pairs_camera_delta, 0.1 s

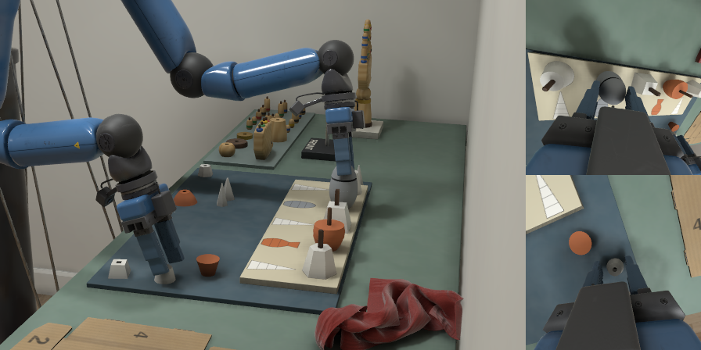R -161 145 1364, 33 93 16, -39 29 -88, 43. L 169 -14 1648, 10 99 5, -21 7 -98, 49. Base. Camera 1382, 1 -95 -32

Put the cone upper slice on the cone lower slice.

R: position x=+0 y=+6 z=+2 rotation rx=-0.2 ry=+0.0 rz=+0.1 grip=-6 | L: position x=+0 y=+1 z=+0 rotation rx=+0.0 ry=+0.0 rz=+0.0 grip=-5 | base forward=+0 left=+0 turn_left=+0.0
